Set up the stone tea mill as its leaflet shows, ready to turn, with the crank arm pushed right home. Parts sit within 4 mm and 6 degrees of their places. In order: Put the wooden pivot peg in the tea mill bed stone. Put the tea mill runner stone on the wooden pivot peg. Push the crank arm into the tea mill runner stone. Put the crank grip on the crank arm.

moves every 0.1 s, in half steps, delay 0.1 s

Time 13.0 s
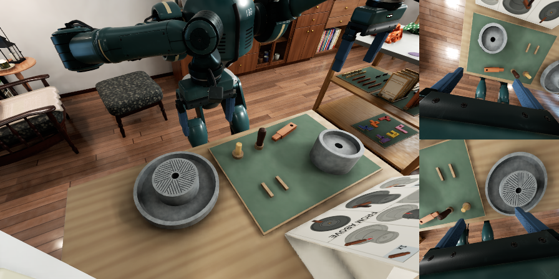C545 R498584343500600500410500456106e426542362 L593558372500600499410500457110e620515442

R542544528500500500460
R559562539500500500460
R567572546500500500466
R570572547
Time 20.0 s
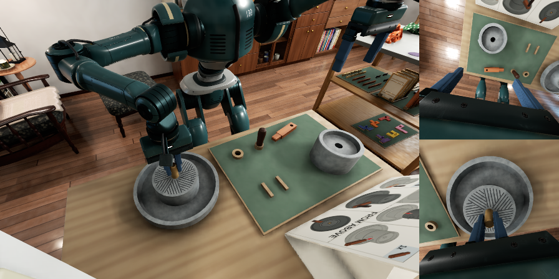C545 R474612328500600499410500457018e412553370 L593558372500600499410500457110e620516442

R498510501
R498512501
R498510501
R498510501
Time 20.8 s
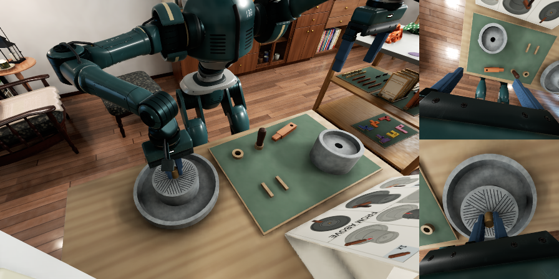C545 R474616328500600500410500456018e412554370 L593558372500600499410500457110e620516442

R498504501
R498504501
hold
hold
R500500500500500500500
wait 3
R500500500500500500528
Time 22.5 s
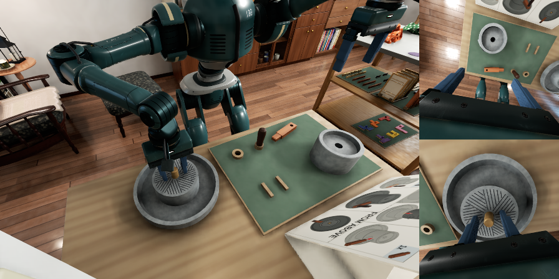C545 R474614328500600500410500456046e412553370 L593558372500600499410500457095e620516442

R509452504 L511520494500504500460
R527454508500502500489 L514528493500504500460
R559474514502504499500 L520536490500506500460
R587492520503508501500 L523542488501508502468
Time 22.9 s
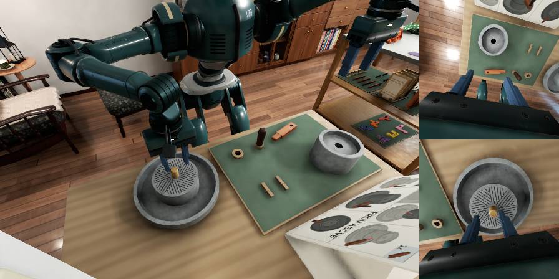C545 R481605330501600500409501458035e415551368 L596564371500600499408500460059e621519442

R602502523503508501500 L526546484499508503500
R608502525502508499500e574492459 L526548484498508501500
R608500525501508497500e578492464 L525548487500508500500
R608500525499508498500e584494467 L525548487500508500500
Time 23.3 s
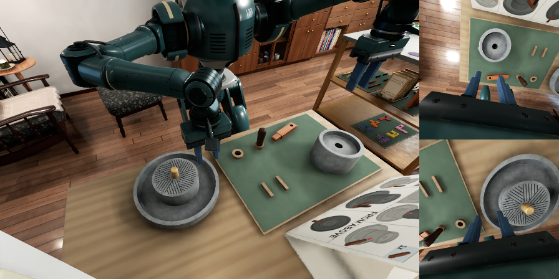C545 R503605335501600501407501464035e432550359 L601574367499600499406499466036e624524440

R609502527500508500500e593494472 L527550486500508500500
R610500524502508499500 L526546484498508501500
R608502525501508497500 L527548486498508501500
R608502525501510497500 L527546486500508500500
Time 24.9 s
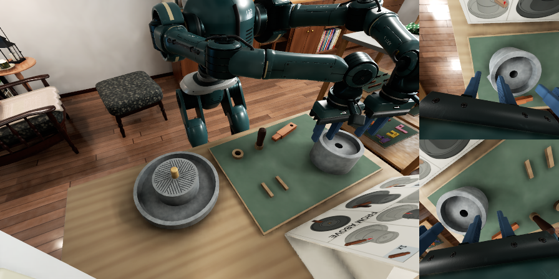C545 R584607353503600501401503485035e509551370 L618606358497600500401497485036e624542433

L500500500
hold
R502504499 L500504500
R508512498 L494510497
R512522498 L488520495
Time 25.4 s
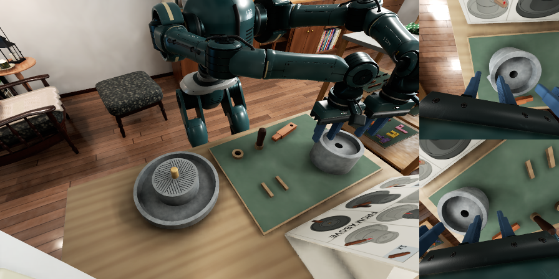C545 R584607353503600501401503485035e510552370 L618607358497600500401497485036e624542432

R515534499 L488532495
R512538498 L492536497498498501500
R506530499 L496528497
R500520500 L500518500500500500500
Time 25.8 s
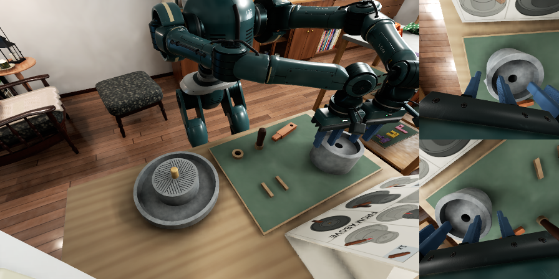C545 R587614352503600501401503485035e513556373 L616613357497600499401497484036e624546431

hold
hold
hold
R500500500500498500465 L500500500500500500464
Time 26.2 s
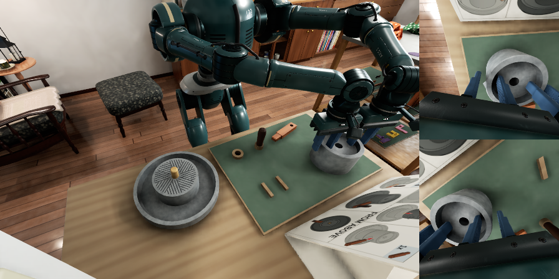C545 R587616352503600501401503485035e513556373 L616615357497600499401497484036e624546431

hold
R500500500500500500500
hold
hold
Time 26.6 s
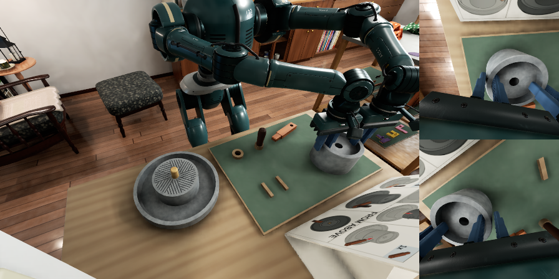C545 R587616352503600501401503484014e513556373 L615615357497600499401497485012e624546431

hold
hold
hold
R498492501 L503492501
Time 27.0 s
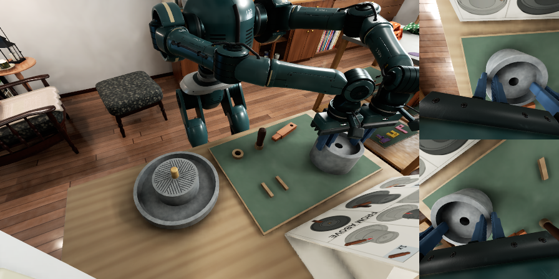C545 R587616352502600500401502484012e514556374 L615615357498600500401498484012e624546431

R497482499 L501482502
R490464498501498497500 L495464503499496503500
R480444497500492496500 L483444507498490501500
R462430493500484496500 L463430510496482502500
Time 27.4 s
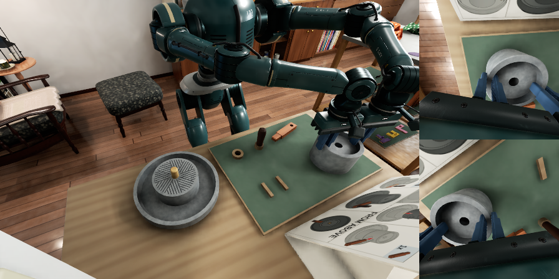C545 R586613352501600501402501483012e512554372 L614613357498600500401498483012e624543432

R448428491500476496500 L446428517496474502500
R438432489500470496500 L433432519496470502500e498452514
R434436490500468496500 L425438521496468502500
R432440490502466495500 L422442523496466502500
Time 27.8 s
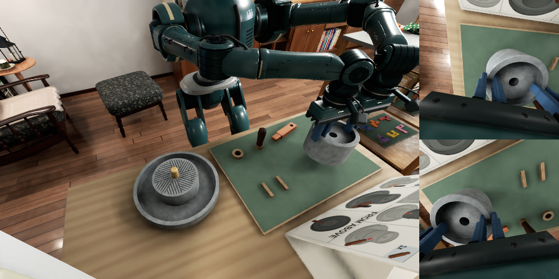C545 R575602351501600500407501464012e498548363 L602601360499600500406498465012e623535433

R432442490503466496500 L419444522496466502500
R430438491503466496500 L417450523496466502500
R429444490501464497500 L415454522496464502500
R432452490502464495500 L413462523497464499500
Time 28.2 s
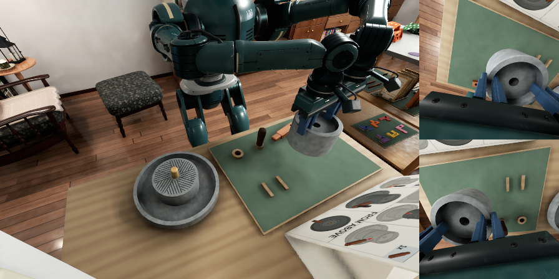C545 R561594349501600501419501442012e484544357 L584593365498600499419497442011e620528433

R433460492502464495500 L412468521497464499500e468462487
R433464492501464497500 L411474519497464499500e465464485
R434466494501464497500 L411476519497464499500e461466482
R435472496503464496500 L411480519497464499500e456468480
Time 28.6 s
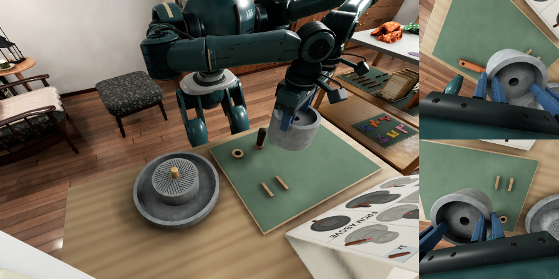C545 R547589347501600501437501422012e470543354 L565589369498600498437498422011e612522428

R437476497503466496500 L414484518497464499500e453472479
R445478499502470499500 L424488515497468499500e455476483
R454478499502474499500 L438486512497474499500e461478486
R469478501504482498500 L459488508497482499500
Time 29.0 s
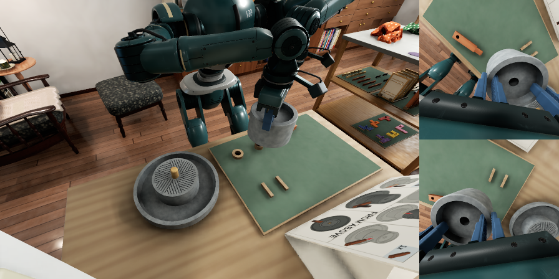C545 R535588347501600501457501410012e460544354 L547588372499600498457498410011e602517424

R480480501504488498500 L476488506497488499500
R491482500 L491490505
hold
hold
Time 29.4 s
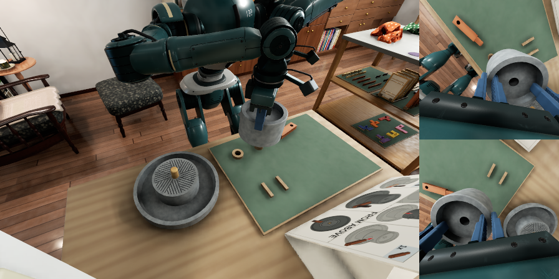C545 R532588347501600502463502407012e458544354 L542587373499600498463498407011e600517423

B500499500
B500496500
B500492500
R496482500 B500488500
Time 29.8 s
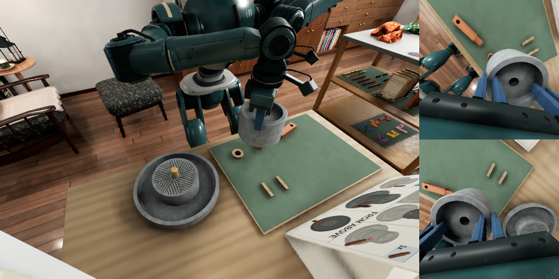C545 R531588346501600502463502407012e456544353 L541587373499600498463498407011e598517422

B500483500
B501479500
B501476500
B501473500
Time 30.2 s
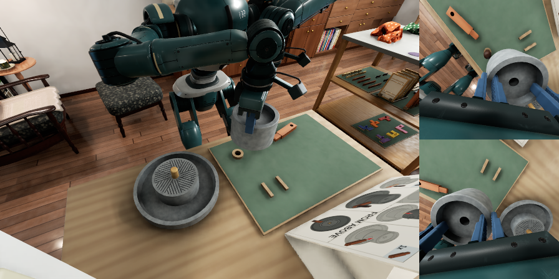C545 R525588343501600502463502407012e451544350 L535587369499600498463498407011e593517419

B500470501
B501468501
B501466500
B501464500
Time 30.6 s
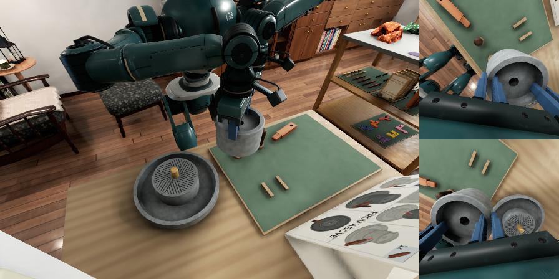C545 R511588336501600502463502407012e436544343 L521587363499600498463498407011e579517412

B500462500
B501461500
B501462500
B501462501
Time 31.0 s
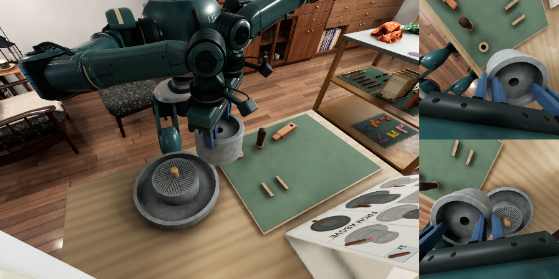C545 R496588328501600502463502407012e422544335 L506587355499600498463498407011e564517404

B501463501
B501464500
B501466500
B500468500
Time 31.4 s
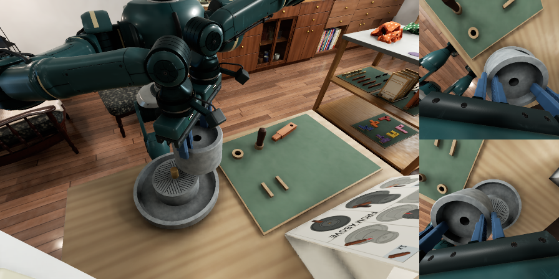C545 R483588321501600502464502407012e408544328 L493587348499600498463498407011e550517397

B500471500
B500474500
B501477501
B501480501
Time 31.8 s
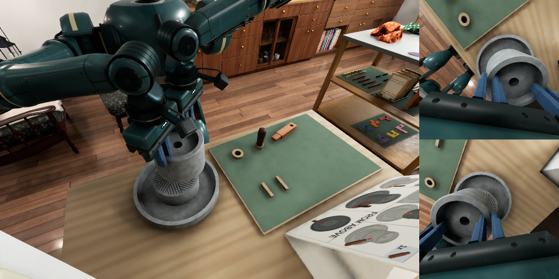C545 R472588316501600502464502407012e398544323 L482587343499600498463498407011e540517392

B501484500
B500489500
B500493500
hold
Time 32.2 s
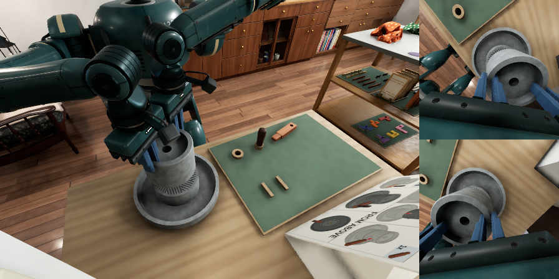C545 R468588314501600502464502407012e393544320 L478587340499600498463498407011e535517390

hold
hold
hold
hold
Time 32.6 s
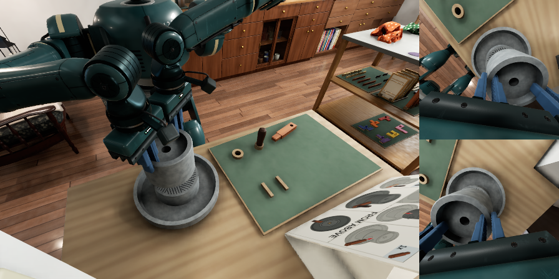C545 R468588314501600502464502407012e393544320 L478587340499600498463498407011e535517390

R499490503500500500500 L499498503500500500500
R502494504 L502502504
R504494503 L502502504
R504490503505500497500 L504498503499500498500
R502494504 L502500504502500499500
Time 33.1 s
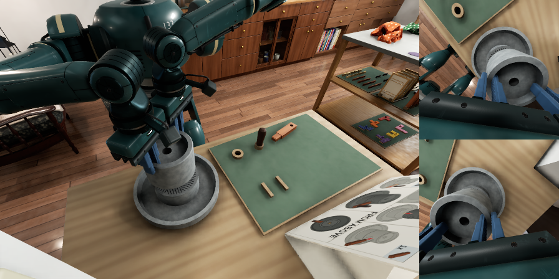C545 R468590314500600500464500407012e393545320 L478589340499600498463498407011e535518389

R502496504 L502502504
R502496504 L502504504
R502496504 L502504504
R500496504 L500498504
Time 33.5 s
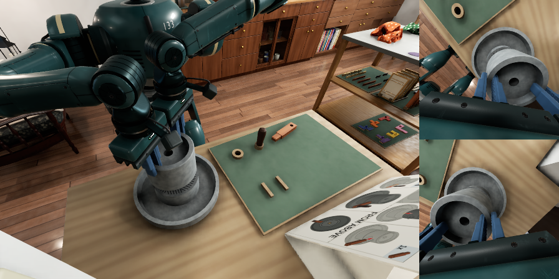C545 R469592314500600501464501407012e394546320 L478591340499600499463499407011e535519389

R500496504 L500498504
R499498503 L499500503
R498498501 L498502501
R499498503504500498500 L499502503
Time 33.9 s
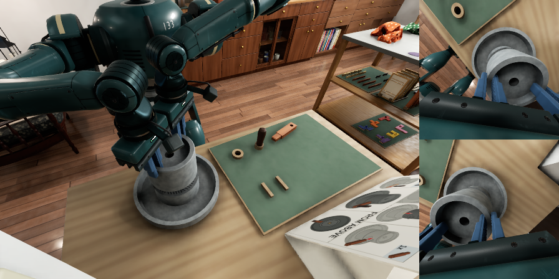C545 R469594314500600502464502407012e394547320 L479593341499600500463500407011e535520388

R499498503 L499502503
R499500503 L499502503
R499500503 L499502503
R499500503 L499502503
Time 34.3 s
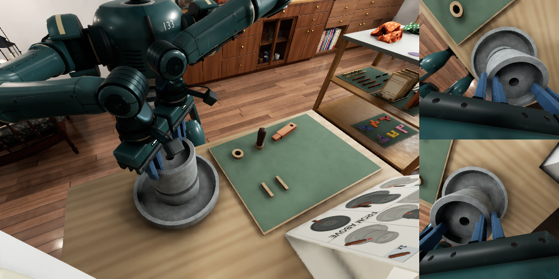C545 R469596314501600502464502407012e393548320 L479595341499600500463500407011e535520388

R499498503 L499502503
R499498503 L499502503
R499498503 L499502503
R499498503 L499500503
